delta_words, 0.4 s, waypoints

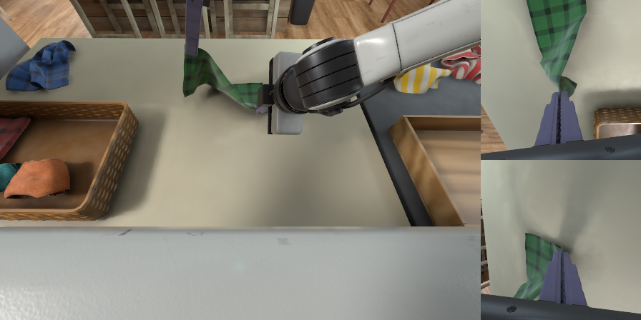R 54 342 346, -17 78 60, 0 61 -79, 2. L -99 222 396, -28 95 13, 0 14 -99, 2. Base. Head 0 60. Camera 1145, 0 87 50, 100 0 0

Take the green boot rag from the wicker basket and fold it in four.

R right 11 up 65 near 35 tipnear 19 tipright 1 close 2 L left 32 up 10 near 64 tipnear 2 tipright 3 close 2 B500500500
